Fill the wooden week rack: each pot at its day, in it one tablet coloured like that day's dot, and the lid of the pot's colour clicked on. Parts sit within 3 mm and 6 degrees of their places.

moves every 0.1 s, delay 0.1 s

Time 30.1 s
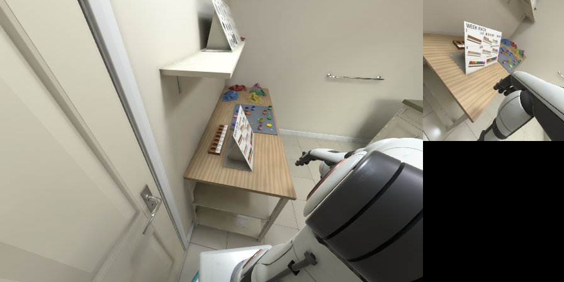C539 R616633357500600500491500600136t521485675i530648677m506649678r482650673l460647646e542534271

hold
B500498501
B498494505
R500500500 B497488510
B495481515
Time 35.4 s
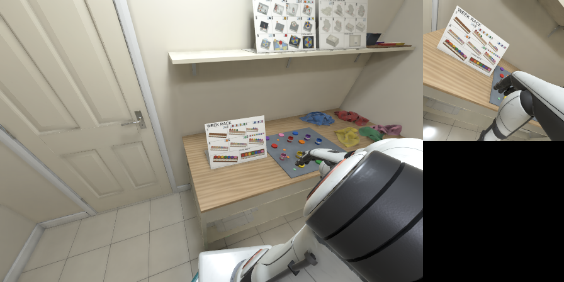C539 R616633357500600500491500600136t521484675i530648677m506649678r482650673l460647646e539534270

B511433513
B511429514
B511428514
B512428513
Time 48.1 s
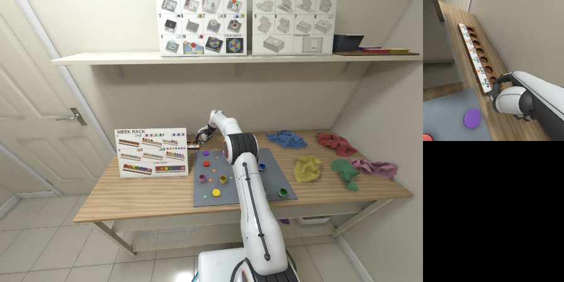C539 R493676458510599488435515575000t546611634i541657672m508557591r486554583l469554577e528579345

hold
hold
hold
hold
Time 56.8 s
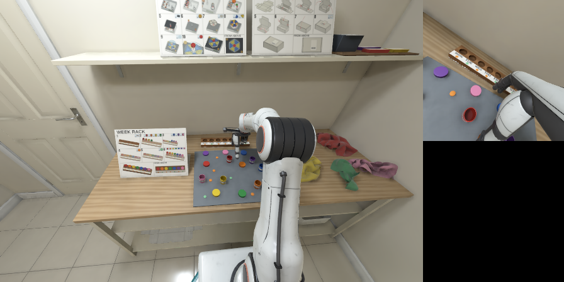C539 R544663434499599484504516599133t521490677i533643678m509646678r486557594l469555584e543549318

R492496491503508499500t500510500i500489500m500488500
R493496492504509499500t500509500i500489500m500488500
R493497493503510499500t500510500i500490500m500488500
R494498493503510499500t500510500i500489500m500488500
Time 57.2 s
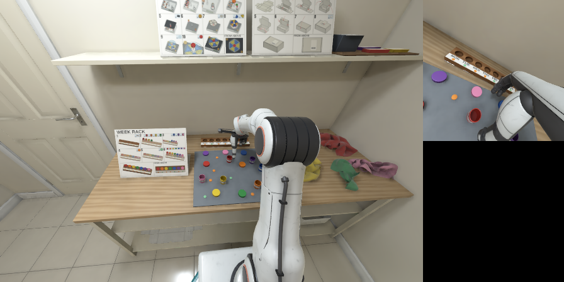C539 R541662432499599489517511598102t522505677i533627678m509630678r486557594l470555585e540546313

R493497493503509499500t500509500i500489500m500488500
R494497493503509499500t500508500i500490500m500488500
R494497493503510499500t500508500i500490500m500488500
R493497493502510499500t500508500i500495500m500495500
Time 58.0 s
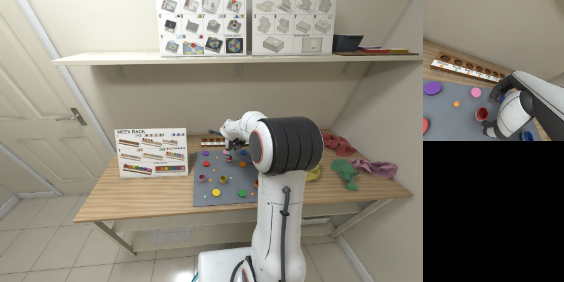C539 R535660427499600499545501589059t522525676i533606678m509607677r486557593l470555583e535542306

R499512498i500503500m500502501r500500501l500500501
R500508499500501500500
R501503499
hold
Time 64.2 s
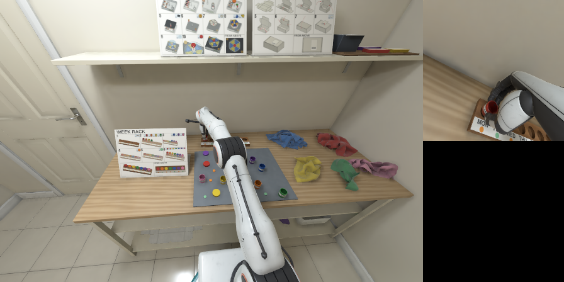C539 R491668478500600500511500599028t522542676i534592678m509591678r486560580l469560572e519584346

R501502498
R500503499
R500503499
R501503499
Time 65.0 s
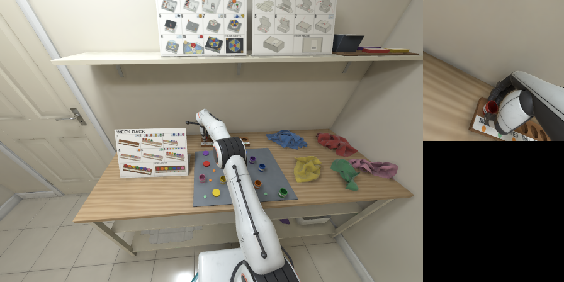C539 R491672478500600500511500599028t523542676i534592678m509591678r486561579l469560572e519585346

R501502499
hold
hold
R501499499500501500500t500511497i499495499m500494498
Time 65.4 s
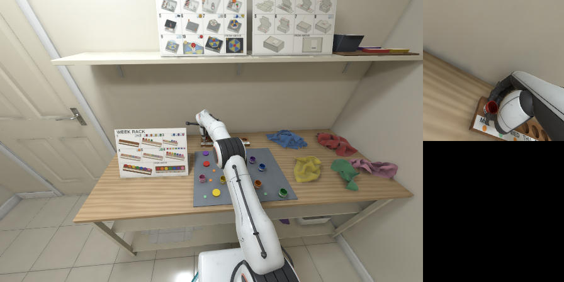C539 R491673478500600500511500599028t522542676i534592678m509591677r486561579l469560572e519585346

Rt500504499i500498499m500498499
R500499499500501500500t500499500i500501500m500501500
R500499499500502500500t500499500m500501500
Rt500499500i500502500m500502500
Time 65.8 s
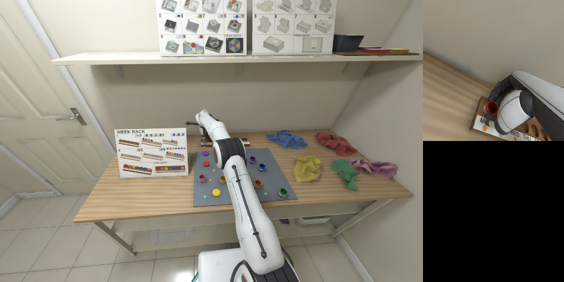C539 R491673478500600500513500599031t522540676i534593678m509592678r486561579l469560572e518585346

R501498499501501500500t500498500i500503500m500502500
R501491499t500494500i500506500m500507500r500499502l500499502
R501484498500501500500t500488500i500511500m500511500l500500504
R505479493t500487500i500512500m500513500r500497508l500498505
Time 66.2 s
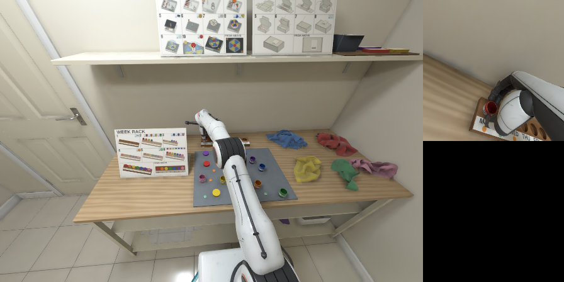C539 R491671478500600500514500599041t522536676i534598678m509598678r486560581l468559573e518585346

R510479487500502500500i500508500r500498506l501497508
R518482479500504500500t499496500
R525490470500506500500r500500503l501500502
R530495463499507500500r500500503l501500502
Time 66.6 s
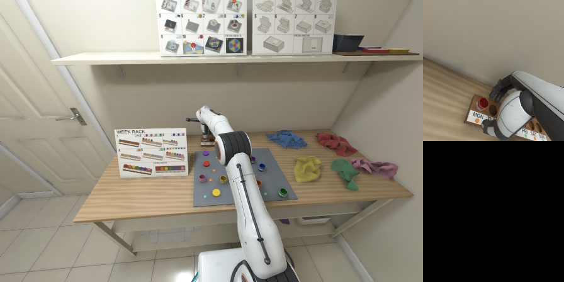C539 R496663471500600501519499598062t522525676i534608678m509608678r486558587l469556582e520575341

R534496458499508500500r500500503
R534496457499510499500r500500503
R535497455499511499500r500500503l500499502
R535497455499511499500
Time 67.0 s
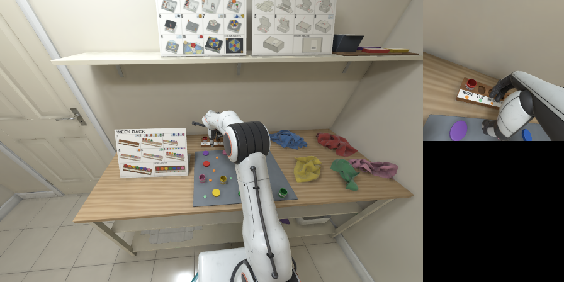C539 R510662453499600501532499595062t521525676i534608678m509608678r486558592l470556583e526558328

R535497455499511499500
R535497455498512499500r500500501l501500500
R535497455498513500500
R535497455498513500500
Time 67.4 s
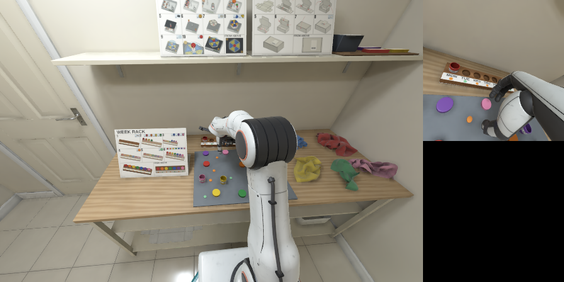C539 R525660434499600501548499588062t521525676i534608678m509608678r486558593l470555585e530547314

R535497454498512499500
R535497455499512499500
R535497455499512499500
R535497455498512499500
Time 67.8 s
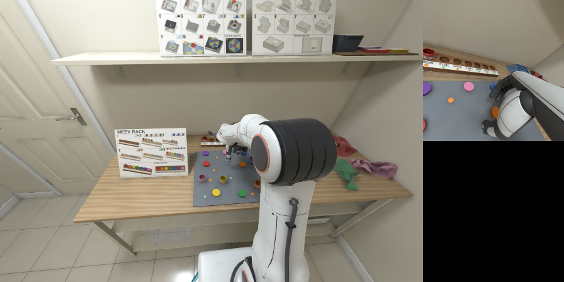C539 R539659415499600502563499578062t521525676i534608678m509608678r486558594l470556585e535540300

R534497456498511499500
R535497455499511499500
R534497456499510500500
R533497456498509500500
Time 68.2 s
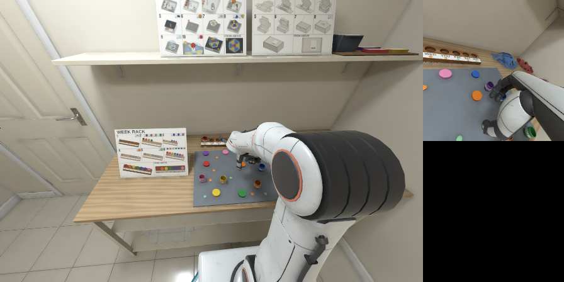C539 R554658396500600502575499567062t521525676i534608678m509608678r486558594l470556585e538535285

R532498459498508499500
R527501466499506499500
R521505473
R514511482499501499500
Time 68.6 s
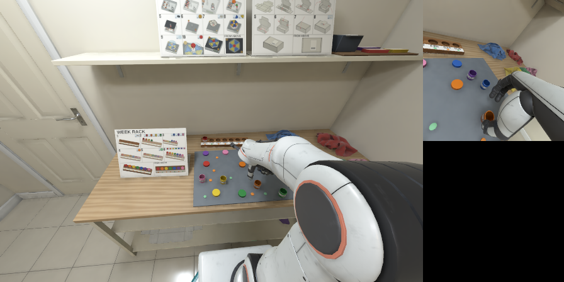C539 R566658380499600501581500559062t521525676i534608678m509608678r486558594l470556585e540534271

R508516490
R504516496
R501511499
hold
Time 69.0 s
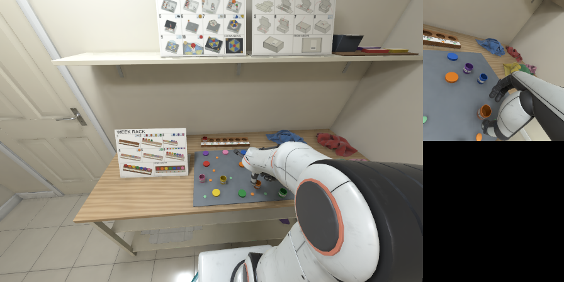C539 R569664375500600500581500559062t521525676i534608678m509608678r486558594l470556585e540534271

hold
hold
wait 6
R500501500
hold
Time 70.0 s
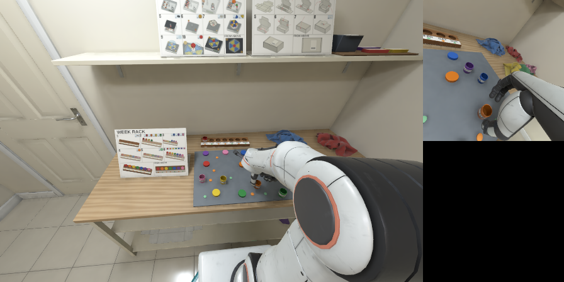C539 R569665375500600500581500558062t521525676i534608678m509608678r486558594l470556585e540534272

hold
R500499500
hold
R501500500t500503500i500498500m500498500
R500503500t500508500i500492500m500492500
R500507500t500512500i500489500m500489500
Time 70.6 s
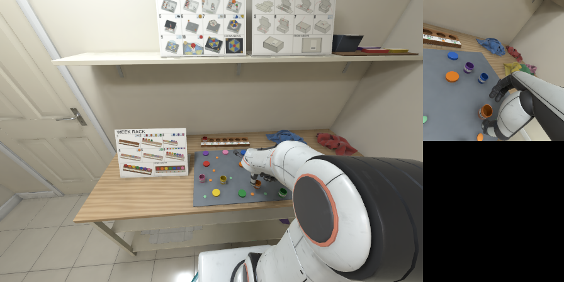C539 R569665376500600500581500558061t521525676i534608678m509608678r486558594l470556585e540534273

R500514500t500511500i500489500m500489500
R500517500t500510500i500490500m500490500
R500515500t500501500i500499500m500499500
R500509500t501506498i499497499m500497499r500500497l500500497
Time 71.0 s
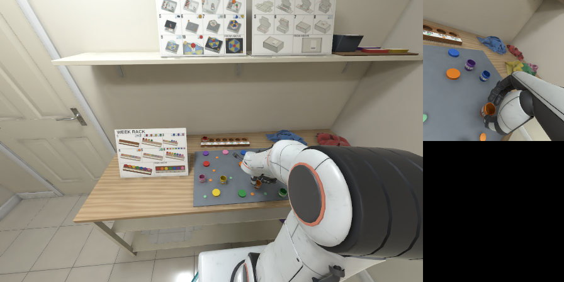C539 R569671376500600500581500558034t521539677i534594678m509594678r486558594l470555585e540534278

R500504499t501512497i499495499m500494498r500500496l501500496
Rt501516496i499492498m499491497r500500496
Rr500500496l501501496
Ri499493499r500500496
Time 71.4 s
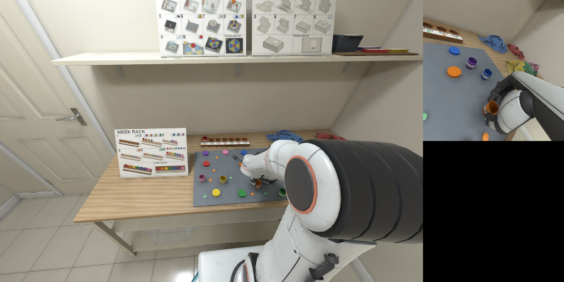C539 R569673376500600500581500558029t522542676i533592677m509593677r486557590l470556581e540534280

Ri499493499r500501496l501501497
Rr499501496l500501497
R500499500i499493498r499501496l500501497
R500493500
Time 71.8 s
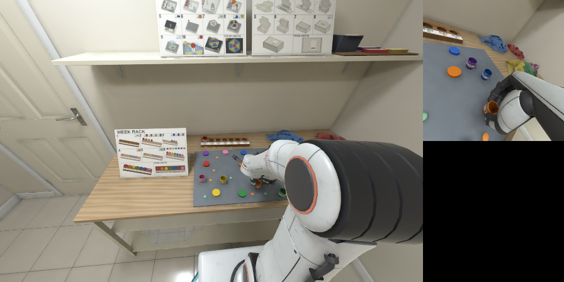C539 R569673376500600500581500558029t522542676i533592678m508592677r486558585l470557577e540534280

R500487500r500501497l500501497
R496482505500499500500
R492481513500498500500
R485485524500495500500r499502498l500501499
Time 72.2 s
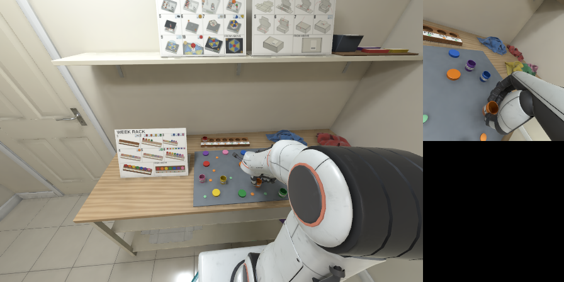C539 R568668377500600500581500559029t521542676i533591678m508592677r486559581l469559573e540534276

R479491534499493500500
R474495541499491500500
R472496543500490501500
R472496544501490501500
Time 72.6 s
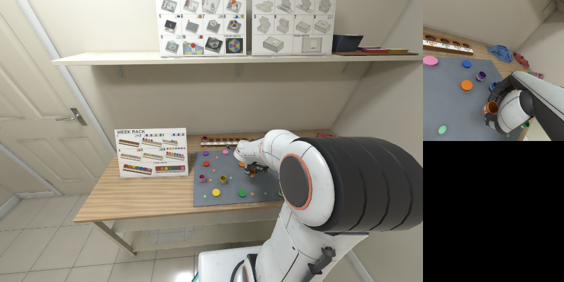C539 R560664390501600499575500566029t521542676i533591678m508592677r485560579l469560572e539535283

R472496544501489500500
R472496543501488500500
R473496544501487501500
R473496544501487501500
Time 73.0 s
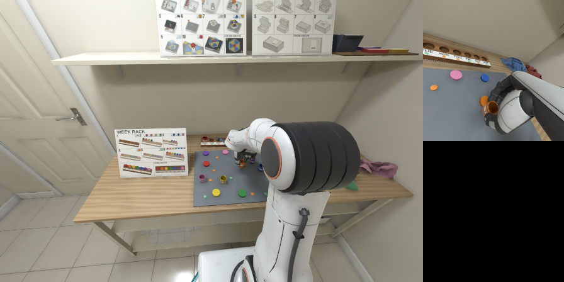C539 R547663410501600499563500578029t521542676i533591678m508592677r485560579l469560572e537538296

R473495544502487501500
R472495544502487501500
R472495544502487501500
R472495544501487501500
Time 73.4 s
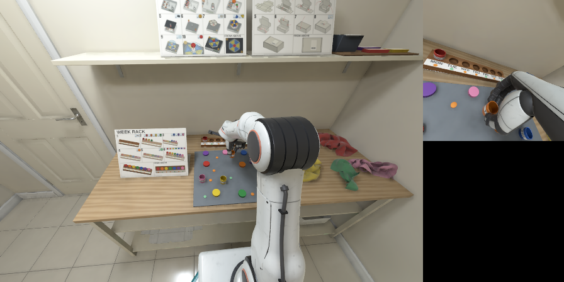C539 R535662429501600499546501589029t521542676i533591678m508592677r485560579l469560572e535544309

R473495545501487501500
R473495544502488501500
R473495544502489501500
R473495544502489501500
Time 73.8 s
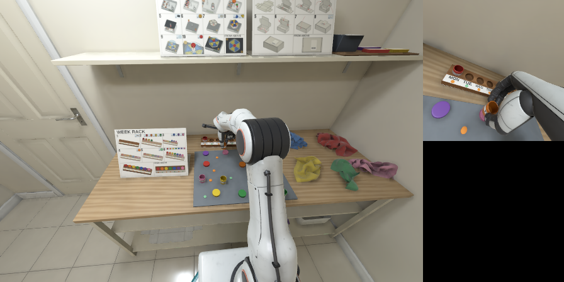C539 R523660448501600498529502596029t521542676i533591678m508592677r485560579l469560572e532552322

R474496543502490501500
R476496540502492501500
R478497537502494501500
R482501530502496501500
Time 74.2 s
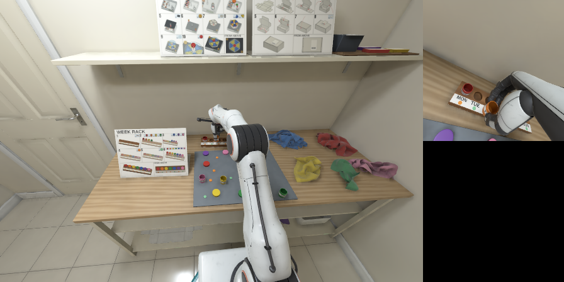C539 R511659467501600498514502599029t521542676i533591678m508592677r485560579l469560572e528566335

R486506524
R492512515502499500500
R497516507
R500514503
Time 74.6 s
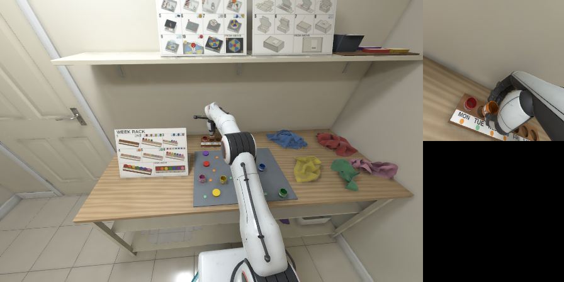C539 R504662477501600499510501599029t521542676i533591678m508592677r485560579l469560572e525578344

R501509500
R502504499
hold
Rt500514497i499493498m501493499r500501500
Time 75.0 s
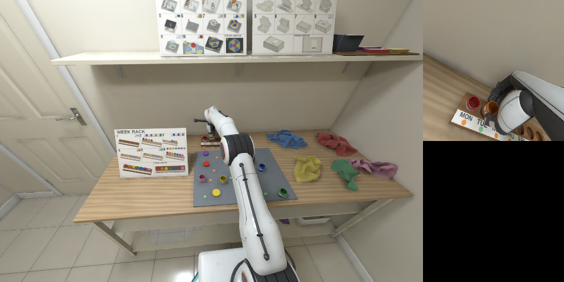C539 R504667478501600500510500600029t521542676i533591678m508592677r485560579l469560572e525580345

hold
hold
hold
R500499499
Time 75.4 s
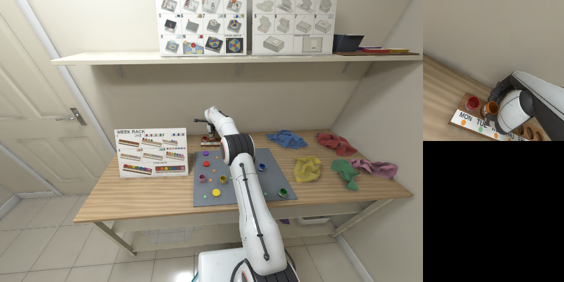C539 R504667478500600500510500599029t520542676i533591678m509593678r486561580l469560572e525580345

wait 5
R501498499
hold
hold
hold
Rt502513496m499493497
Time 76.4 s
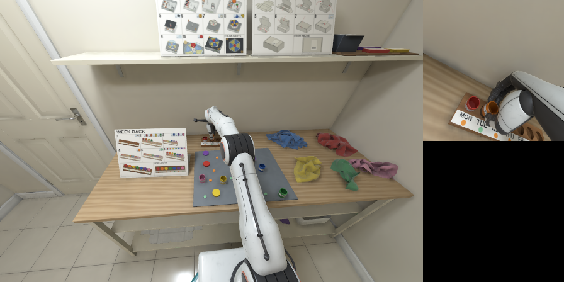C539 R504667478500600500510500599029t520542676i533591678m509593678r486561580l469560572e525580345

R501500498
R501501498
R501502499
R500503500
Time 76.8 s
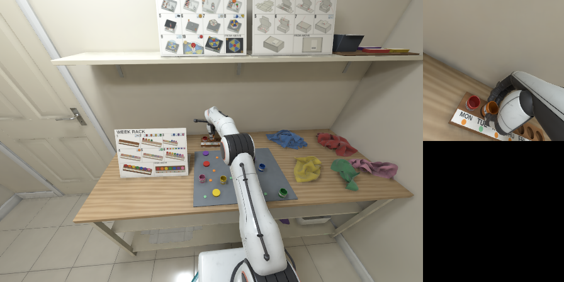C539 R504667478500600500510500599029t521541676i533591678m509592678r486561580l469560572e525580345

R500504499
R501504499
R501503499
R501503499
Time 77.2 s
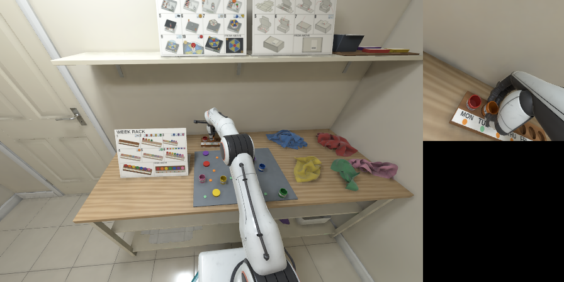C539 R504670478501600500510500599029t521541676i533591678m509592678r486561580l469560572e525580345

R500503499
R501504499
R501503499
R501503499
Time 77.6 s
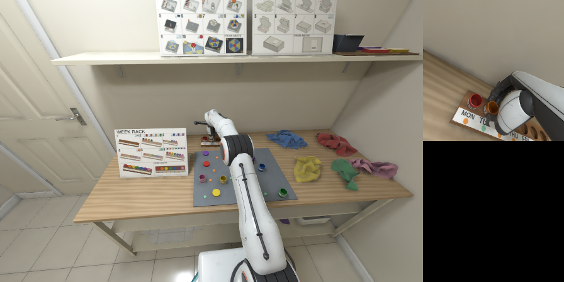C539 R504672478500600500510500600029t521541676i533591678m509592678r486561580l469560572e525581345

hold
hold
hold
R501499499500501500500t501511498i499495499m500495498
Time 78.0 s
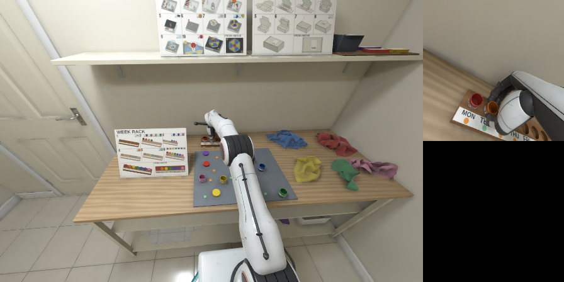C539 R504673478500600500510500600029t521541676i533591678m509592678r486561580l469560572e525581345

Rt500504499i500498499m500498499
R500499499500501500500t500499500i500501500m500501500
R501499499500502500500t500499500i500501500m500501500
Rt500499500i500502500m500502500
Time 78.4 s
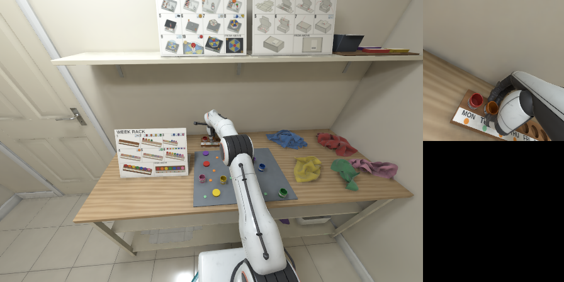C539 R504673478500600500512500599032t521540676i534592678m509593678r486561580l469560572e524581345

R500497499500501500500t500498500i500503500m500502500
R500492499t500494500i500506500m500506500r500499502l500499502
R501485498t500488500i500511500m500511500r500500505l500500504
R502479494500501500500t500488500i500512500m500512500r500498505l501498505
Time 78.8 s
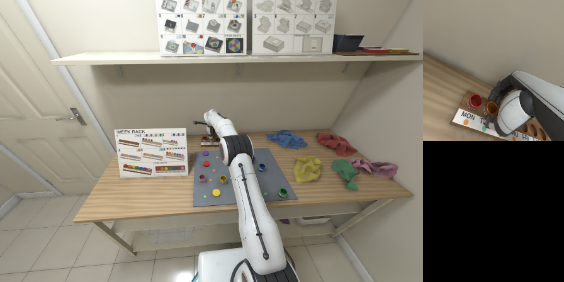C539 R504671478500600500513500599041t521535676i534598678m509598678r486560581l468559574e524581345

R503477487500502500500r500497509l502497508
R504483476500503500500r500498507
R506490466500504500500r500499507l501499505
R507495458500505500500r500500503
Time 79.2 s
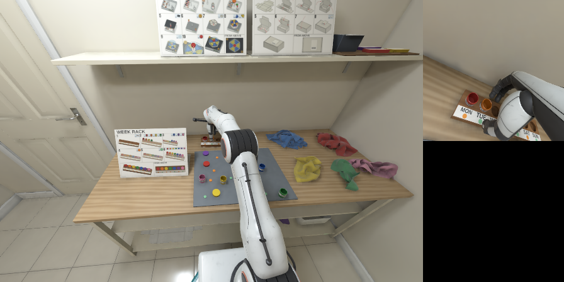C539 R505663471500600500517499599061t521525676i534608678m509608678r486558591l470556582e525572340

R508496453499506500500r500500502l500500502
R509497448499507500500r500500501
R510497447499508500500
R510497446498508500500
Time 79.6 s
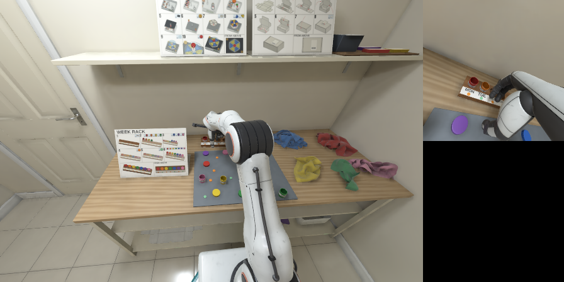C539 R508661451500600502526499597062t521525676i534608678m509608678r486557594l469556584e526556326

R510496446498508499500
R510497445498509499500
R510497446498509500500
R510497446498508500500
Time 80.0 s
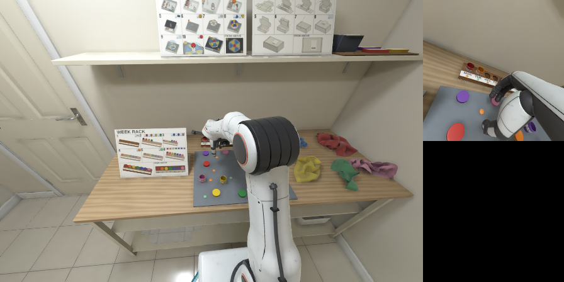C539 R512660428500600501538499592062t521525676i534608678m509608678r486557594l469556585e529544309

R510497445498508499500
R510497446498508499500
R509497447499507500500
R509498450499507500500
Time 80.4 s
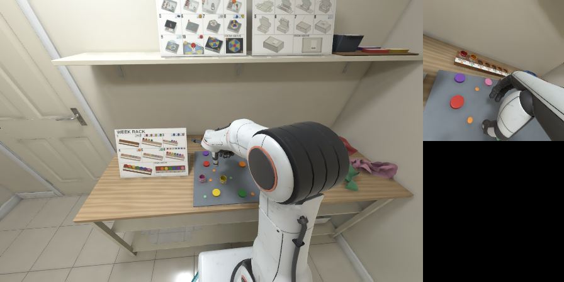C539 R516658404500600502549499587062t521525676i534608678m509608678r486557594l469556585e532537292

R509499454498506500500
R507502462
R506505471498502500500
R504512482
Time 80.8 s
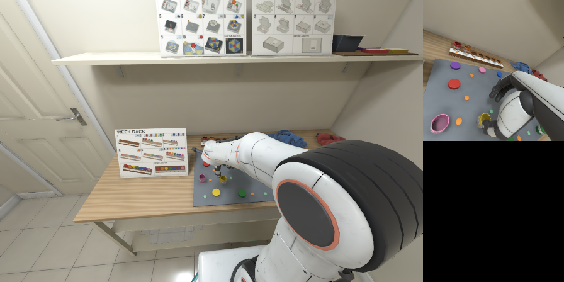C539 R520658386500600502555499584062t521525676i534608678m509608678r486557594l469556585e536534277

R502517491
R500516497
R500511499
R501505499
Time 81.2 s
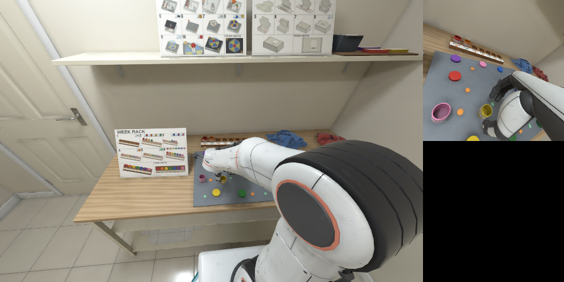C539 R520665383500600500555500583062t521525676i534608678m509608678r486557594l469556585e536534277

hold
hold
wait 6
R500500500
hold
